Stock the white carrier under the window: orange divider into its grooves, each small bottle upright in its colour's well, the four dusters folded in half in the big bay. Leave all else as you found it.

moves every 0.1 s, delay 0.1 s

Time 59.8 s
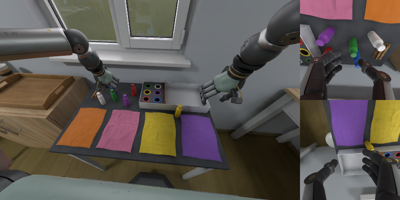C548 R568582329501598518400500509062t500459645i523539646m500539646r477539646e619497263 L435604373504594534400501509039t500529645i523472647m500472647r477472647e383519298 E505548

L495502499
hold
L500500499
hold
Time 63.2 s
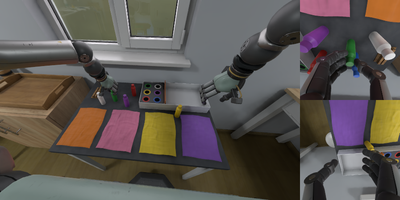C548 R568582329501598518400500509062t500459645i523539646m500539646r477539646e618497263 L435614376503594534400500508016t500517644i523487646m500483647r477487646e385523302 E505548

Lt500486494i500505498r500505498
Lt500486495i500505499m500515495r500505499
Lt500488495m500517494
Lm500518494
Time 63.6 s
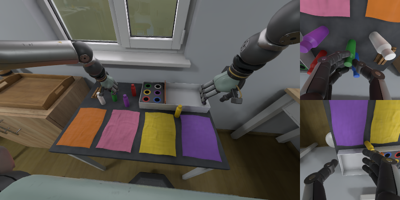C548 R568582329501598518400500509062t500459645i523539646m500539646r477539646e618497263 L435614376503594534400500508015t500513643i523493644m500480647r477493644e385523302 E505548

Lt500490496m500515495
Lt500492497i500499500m500514496
Lt500494498m500513496r500499501
L500499499t500495498i500498501r500498501
L500496499i500498501r500497501
L500491499t500496499i500498501
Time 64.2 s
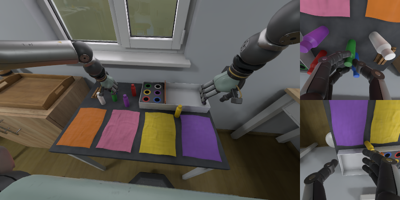C548 R568582329501598518400500509062t500459645i523539646m500539646r477539646e618497263 L435614376503594534400500508015t500514644i523493644m500480647r477493644e385523302 E505548

L501483499t500496499i500498501m500513496
L501474499m500513496
L503465500500500499500
L505460501501500497500m500511497
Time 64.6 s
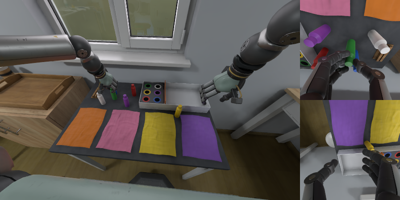C548 R568582329501598518400500509062t500459645i523539646m500539646r477539646e618497263 L435606376504594534400501509016t500515644i523491645m500482647r477491645e385519300 E505548

L508457503501500495500t500495498m500510497
L511459504501500494500i500499500m500509497
L518469508501500495500t500496499r500499501
L527480511m500510497
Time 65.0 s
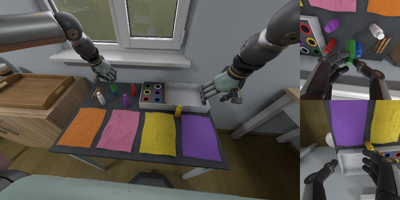C548 R568582329501598518400500509062t500459645i523539646m500539646r477539646e618497263 L439588378511593536401508509016t500516645i523491645m500482647r477491645e386515298 E505548

L535489515500500499500e530489519
L540496517t500496499e535491522
L541499517m500508497r500499500e537495522
L541499517t500497498i500499500e538498521
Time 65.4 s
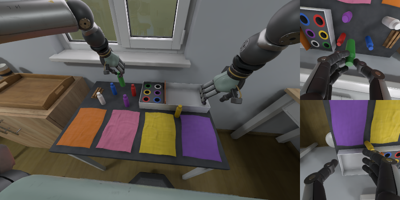C548 R568582329501598518400500509062t500459645i523539646m500539646r477539646e618497263 L454585385512593535401509509016t500516645i523490645m500483647r477490646e400511307 E505548

L541499517t500497499i500499501e540500520
L541499517m500507498e541501518
L540502516t500494498m500509497e541503516
L538506515t500493498i500501500r500501500e540506515
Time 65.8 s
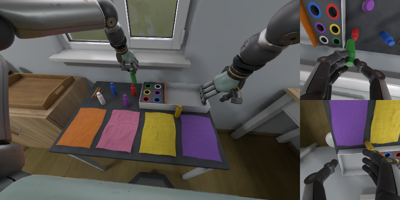C548 R568582329501598518400500509062t500459645i523539646m500539646r477539646e618496263 L472584394512593535401509509017t500517645i523489646m500483647r477489646e417511314 E505548

L535513514e537511514
L531516512t500494498e534513512
L524518509500501499500t500495498m500508498
L518518507r500499500
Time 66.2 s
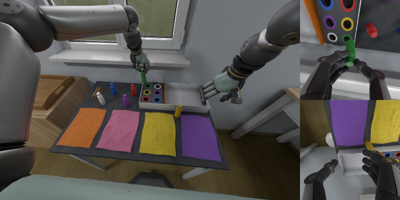C548 R568582329501598518400500509062t500459645i523539646m500539646r477539646e618497263 L487591400512593535401509509016t500517645i523490646m500483647r477490646e432516320 E505548

L510516505t500496499i500499500
L505513503501500500500t500497499m500508497
L501510501
L500506499m500507497
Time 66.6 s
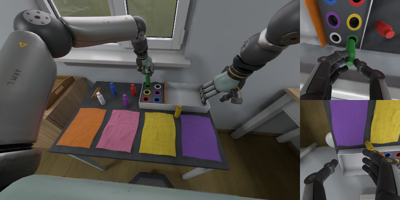C548 R568582329501598518400500509062t500459645i523539646m500539646r477539646e618496263 L491598403512593535401509509016t500517645i523489646m500483647r477489646e435520322 E505548

Lm500508498
Lt500495498
L499499499i500501500m500508497
hold
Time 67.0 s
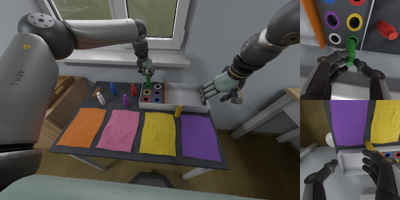C548 R568582329501598518400499509062t500459645i523539646m500539646r477539646e618497263 L492599403512593535401509509016t500517645i523489646m500483648r477489646e435520322 E505548

hold
hold
hold
L498499499t500494498m500509497r500501500
hold
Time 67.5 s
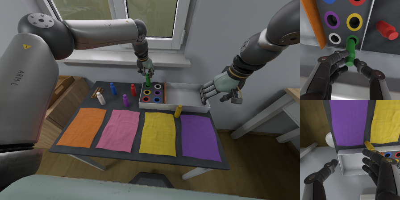C548 R568582329501598518400499509062t500459645i523539646m500539646r477539646e618497263 L491599403512593536401509509016t500517645i523490646m500483647r477489646e435520322 E505548

hold
hold
hold
L500500499500500501500
L500500499499500503500
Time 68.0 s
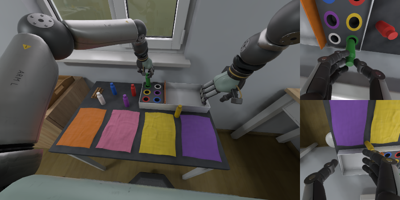C548 R568582329501598518400500509062t500459645i523539646m500539646r477539646e618497263 L491599403512593535401509509016t500517645i523490646m500483647r477490646e436520322 E505548

L501501499499500503500t500495499m500508498
L500500500499500503500r500499500
L500501499499500504500
L500500499499500503500t500496498i500499500m500507497
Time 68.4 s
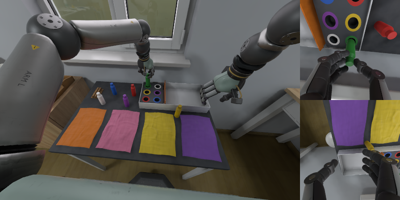C548 R568582329501598518400500509062t500459645i523539646m500539646r477539646e618496263 L492600403507594534400504509016t500517645i523490646m500483648r477489646e441520322 E505548

L500500499499500502500
Lt500497499m500506498r500499500
Lm500507498
Lt500494498i500501500m500509498r500501500
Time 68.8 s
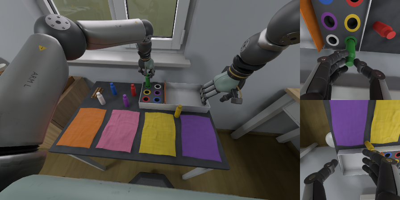C548 R568582329501598518400499509062t500459645i523539646m500539646r477539646e618496263 L492600403505594533400502509017t500517645i523489646m500483647r477489646e443521322 E505548

Lt500493497m500509497
hold
L499500498t500494498m500508497
L499501498
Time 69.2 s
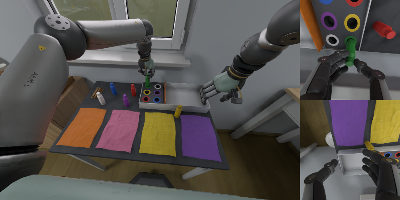C548 R568582329501598518400499509062t500459645i523539646m500539646r477539646e618497263 L492600403505594533400502509016t500517645i523490646m500483648r477490646e443521322 E505548

L499503498
L499504498
L499504499t500495499
L499504499
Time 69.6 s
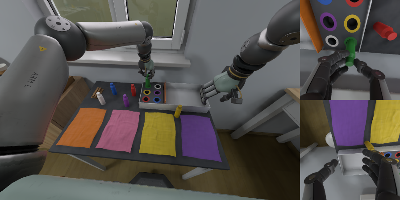C548 R568582329501598518400499509062t500459645i523539646m500539646r477539646e618497263 L492602403505594533400502509016t500517645i523490646m500483647r477490646e443522322 E505548

L499504498
L499504498t500496498i500499500m500507497r500499500
L499504498t500496499m500507498
L499505499t500497499
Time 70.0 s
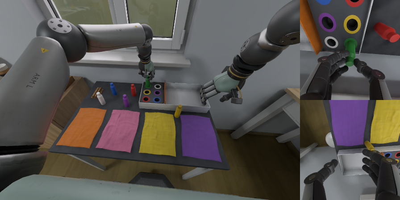C548 R568582329501598518400499509062t500459645i523539646m500539646r477539646e618497263 L492604403505594533400502509016t500517645i523489646m500483647r477489646e443523323 E505548

L499505499
L499504499t500496498m500508497
L499504498
L499504498
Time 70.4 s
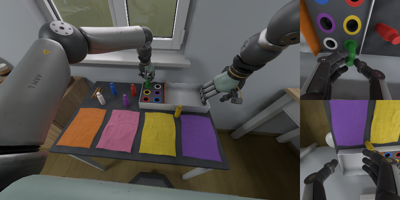C548 R568582329501598518400499509062t500459645i523539646m500539646r477539646e618497263 L492607403505594533400502509016t500517645i523489646m500483647r477489646e442524323 E505548

L499504498t500494498r500501500
L499504499t500492497i500502499m500509497
L499504499t500491497r500502499
L499504499
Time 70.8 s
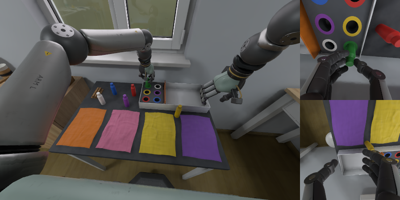C548 R568582329501598518400499509062t500459645i523539646m500539646r477539646e618497263 L492609403505594533400502509016t500517645i523490645m500483647r477490645e442525324 E505548

L499505498
L499505498t500493498m500510497
L499504498
L499504499
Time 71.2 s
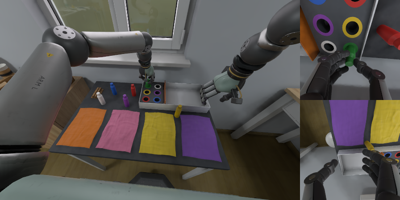C548 R568582329501598518400499509062t500459645i523539646m500539646r477539646e618497263 L492611402505594533400502509016t500516645i523491645m500483648r477491645e442527324 E505548

L499504499t500494498m500509497r500500501
L499503498t500495498i500499500
L499502498r500499501
L499499499t500496499i500499501m500508497
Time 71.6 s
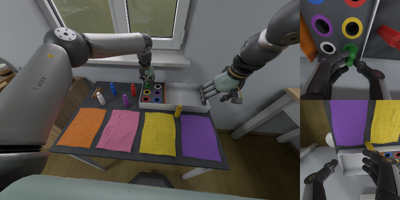C548 R568582329501598518400499509062t500459645i523539646m500539646r477539646e618497263 L492613403505594533400502509016t500516645i523490645m500483647r477490646e442527324 E505548

hold
hold
hold
hold
hold
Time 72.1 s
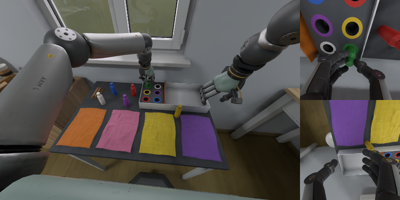C548 R568582329501598518400499509062t500459645i523539646m500539646r477539646e618497263 L492612403505594533400502509016t500517645i523490646m500483647r477490646e442527324 E505548

Lt500497499m500505499
Lt500499500m500501500
Lt500501500i500499500m500499500
Lr500499500
Lt500502500i500498500m500499500r500498500
Li500498500
Lt500505500i500495500m500496500r500495500
Lt500507499i500490500m500493499r500489500
Lt500509500i500487501m500492499r500487501
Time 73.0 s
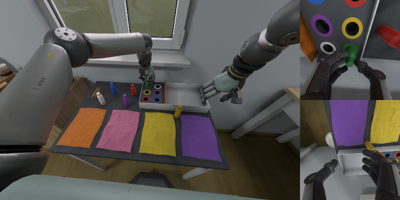C548 R568582329501598518400499509062t500459645i523539646m500539646r477539646e618497263 L492613402505594533400502509023t500520645i523486646m500480648r477487646e442527324 E505548

Lt500506500m500495499r500489501
Lt500504500m500498500
hold
hold
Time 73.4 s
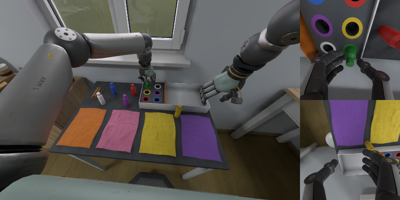C548 R568582329501598518400499509062t500459645i523539646m500539646r477539646e618497263 L492613403505594533400502509036t500527645i523475647m500474647r477475647e442527324 E505548

hold
L499496498
L499492496i500499500r500499500
L498487494
L497483492t500501500m500499500
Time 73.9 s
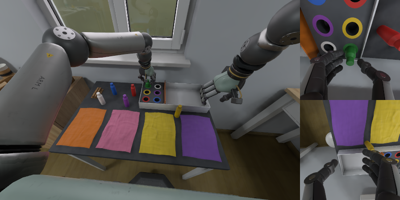C548 R568582329501598518400499509062t500459645i523539646m500539646r477539646e618497263 L492610402505594533400502509036t500528645i523474647m500474647r477474647e441525323 E505548

L493479490i500499500r500499500
L487479488
L474487485
L463493483
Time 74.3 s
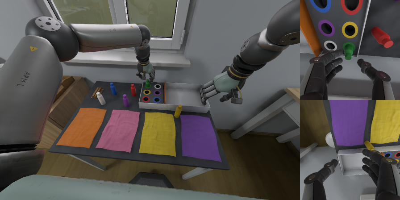C548 R568582329501598518400499509062t500459645i523539646m500539646r477539646e618497263 L488602397505594533400502509038t500528645i523473647m500473647r477473647e432520321 E505548

L458497483500500500500
L457498482e460493488
L458499482500500501500
L457498482
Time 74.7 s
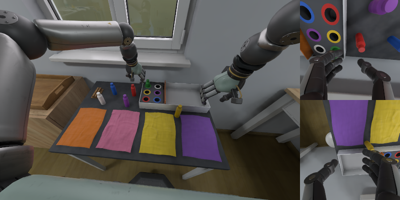C548 R568582329501598518400499509062t500459645i523539646m500539646r477539646e618497263 L470602390505594533400502509038t500528645i523473647m500473647r477473647e413517316 E505548

L458498482
L457498482
L457498482500499501500
L458498482t500501500i500499500m500499500r500499500
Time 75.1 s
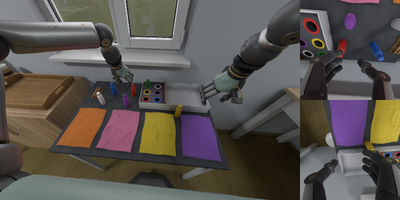C548 R568582329501598518400499509062t500459645i523539646m500539646r477539646e618497263 L452601382504594534400501509038t500528645i523473647m500473647r477473647e396518308 E505548

L458499482e467502477
L457498482e468503475
L458498482e469506474
L459500482500500501500e471509474
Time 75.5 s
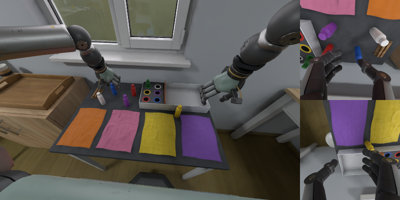C548 R568582329501598518400499509062t500459645i523539646m500539646r477539646e618497263 L434601374504594534400501509039t500529645i523472647m500472647r477472647e381520296 E505548

L463502484e476510477
L469506486e480511480
L475508489
L481508492
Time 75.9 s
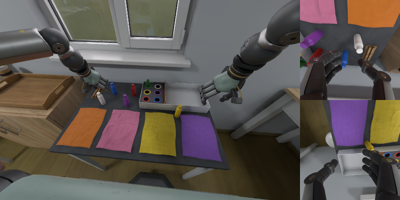C548 R568581329501598518400500509062t500459645i523539646m500539646r477539646e619497263 L419603368504594534400501509039t500529645i523472647m500472647r477472647e371525287 E505548

L488506494
L494504496
L497501498
hold
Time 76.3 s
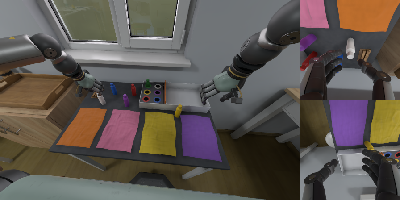C548 R568581329501598518400500509062t500459645i523539646m500539646r477539646e619496263 L415606366503594534400500509039t500529645i523472647m500472647r477472647e369527284 E505548

hold
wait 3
L502498499
hold
hold
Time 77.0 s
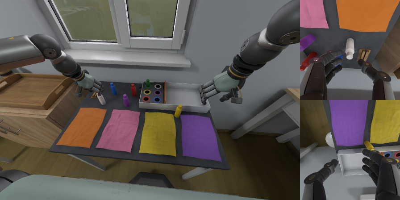C548 R568582329501598518400500509062t500459645i523539646m500539646r477539646e618496263 L415605366503594534400500509039t500529645i523472647m500472647r477472647e369527285 E505548

hold
L501501500
L501503501501500500500t500499500i500501500m500502500r500501500
L501506502t500496499i500502499m500502499r500502499
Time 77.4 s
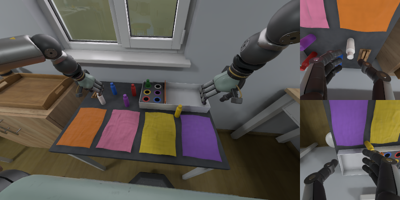C548 R568581329501598518400500509062t500459645i523539646m500539646r477539646e618496263 L415606366503594534400500509039t500529645i523472647m500472647r477472647e369527285 E505548

L501508502t500498500i500502500m500502500r500502500
L501509502t500497500
L501510503t500494499i500504500m500504500r500503500
L501510503t500498500i500503500m500503500r500502500
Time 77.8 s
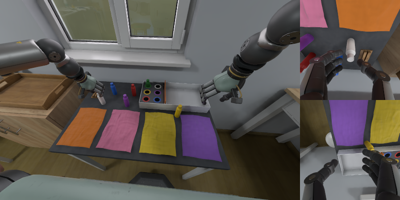C548 R568581329501598518400500509062t500459645i523539646m500539646r477539646e618496263 L415611368503594534400500509034t500526645i523475647m500474647r477475647e370528286 E505548

L502509503t500497500
L501507502t500494498i500504499m500504499r500504499
L500504500t500501500i500501500m500501500r500501500
Lt500501500
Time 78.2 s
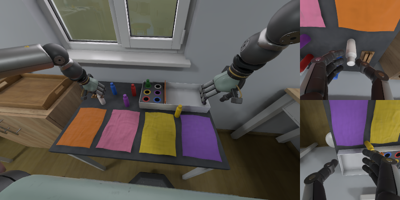C548 R568582329501598518400500509062t500459645i523539646m500539646r477539646e618496263 L415614369503594534400500509026t500522644i523478646m500478646r477477646e371529288 E505548

L501499499t500503501i500499500
Lt500500501i500501500m500501500r500501500
Lt500496500i500505500m500505500r500504500
Lt500492500i500508500r500508500
Lt500495500i500505500m500505500r500510500
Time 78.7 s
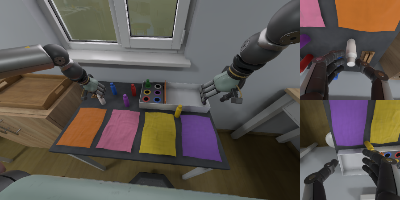C548 R568581329501598518400500509062t500459645i523539646m500539646r477539646e618496263 L416614369503594534400500509022t500521645i523481647m500481647r477480646e371529288 E505548

Lt500496500i500505500m500505500r500504500
Li500504500m500505500r500504500
Lt500495498i500502499m500502499r500500499
Lt500490496i500504498m500504498r500503498
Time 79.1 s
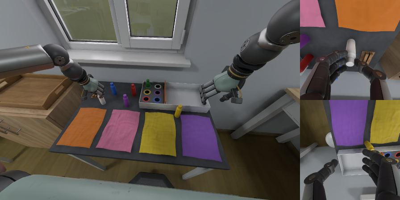C548 R568581329501598518400500509062t500459645i523539646m500539646r477539646e618496263 L416614369503594534400500509017t500519645i523486646m500483647r477486646e371529288 E505548

Lt500485494i500505498m500507497r500505498
Lt500487495
Li500504499m500511496r500504499
Lm500514495r500503499
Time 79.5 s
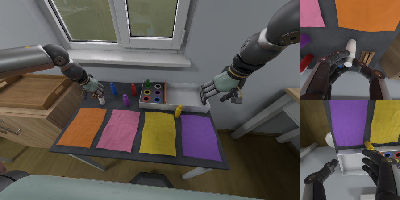C548 R568582329501598518400500509062t500459645i523539646m500539646r477539646e618496263 L416614369503594534400500509015t500513643i523491644m500480647r477490644e371529288 E505548

Lt500492497
Lm500515495
Li500501500r500501500
hold
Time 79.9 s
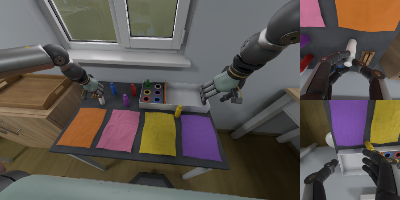C548 R568581329501598518400500509062t500459645i523539646m500539646r477539646e618496263 L415614369503594534400500509015t500513643i523492644m500480647r477492644e371529288 E505548

hold
L500496499
L500493499
L501487499
L501482499
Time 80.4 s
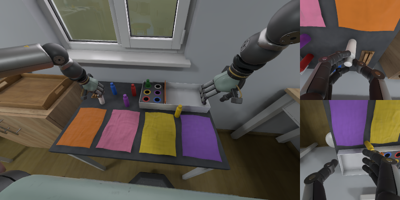C548 R568582329501598518400500509062t500459645i523539646m500539646r477539646e619496263 L415612369503594534400500509015t500513643i523493644m500480647r477493644e371529287 E505548

L502475499
L503469500500500499500
L506463501500500498500
L509459502500500497500
